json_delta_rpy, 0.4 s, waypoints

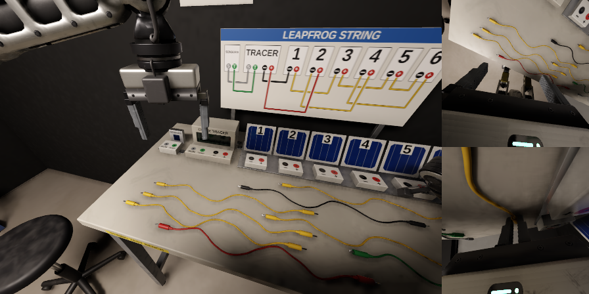R 356 -695 16, -18 -68 -71, 97 -26 0, 11. L 393 93 276, 0 0 -100, 0 -100 0, 110. Base. Head 0 37. Camera 127 0 439, 80 0 -60, 0 -100 0

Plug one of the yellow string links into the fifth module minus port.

{"right": {"position": {"x": -0.8, "y": 5.9, "z": 32.1}, "rotation": {"roll": 5.9, "pitch": -8.7, "yaw": -7.5}, "grip": 0.00}, "left": {"position": {"x": 0.1, "y": -0.2, "z": 0.0}}}
